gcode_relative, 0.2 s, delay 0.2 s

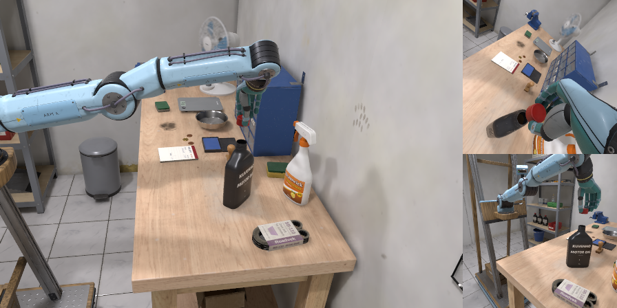R 956 -76 1184, 0 0 -100, 1 100 0, 33, tips 15 22 124, 21 70 125, 4 69 125, -12 64 122, -28 66 109. Camera 710 -1073 1649, 19 85 -50, 98 -18 6

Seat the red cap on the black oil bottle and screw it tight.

G91 G1 X0.8 Y0.2 Z-17.6 A0.0 B0.0 C0.0 S17.8
